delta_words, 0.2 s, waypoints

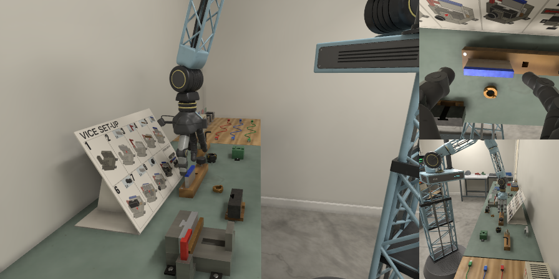R -72 294 790, 0 100 -1, 19 1 98, 103, tips 0 -65 176, 30 125 156, 0 62 178, -30 122 159. Base. Camera 401, 0 26 96, 100 0 0

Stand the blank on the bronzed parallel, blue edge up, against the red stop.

R right 0 tipaway 0 open 1t500500500i500499500m500500500r500503497
